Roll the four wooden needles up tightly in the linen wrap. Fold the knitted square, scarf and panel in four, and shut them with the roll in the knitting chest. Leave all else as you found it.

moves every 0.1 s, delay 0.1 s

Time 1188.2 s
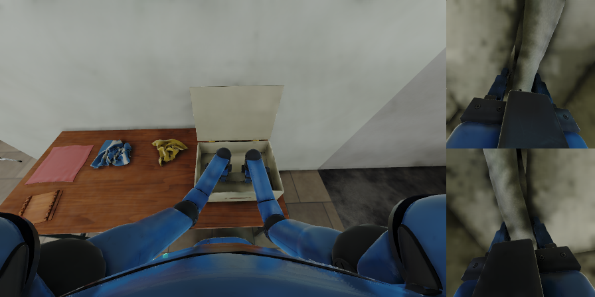C554 R537710348500600500505500600052e550651269 L501711350500600500495500400052e466643279

hold
hold
hold
hold
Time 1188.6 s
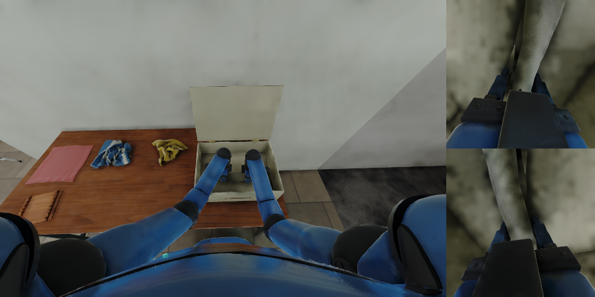C554 R537710348500600500505500600052e550651269 L501711350500600500495500400052e466643279

hold
hold
hold
hold
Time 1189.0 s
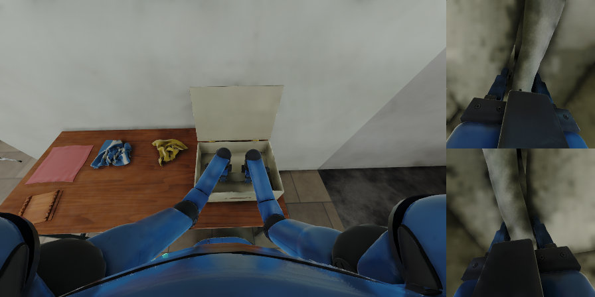C554 R537710348500600500505500600052e550651269 L501711350500600500495500400052e466643279

hold
hold
hold
hold
